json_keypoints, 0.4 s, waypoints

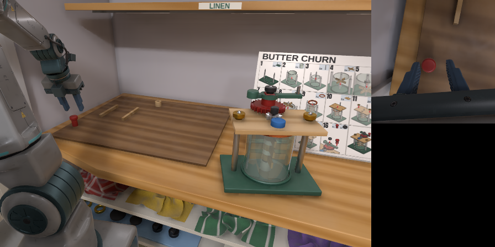R 464 201 82, 34 3 -94, 12 -99 1, 41. Base. Camera -259 -333 390, 89 17 -42, 19 -98 0
{"arm": {"points": [424.1, 197.5, 195.3, 460.8, 231.3, 82.0, 468.1, 170.7, 82.7]}, "base": [0.0, 0.0, 0.000]}

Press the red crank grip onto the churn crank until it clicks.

{"arm": {"points": [421.3, 204.8, 194.1, 457.7, 240.1, 81.2, 466.6, 179.8, 81.7]}, "base": [0.0, 0.1, 0.000]}
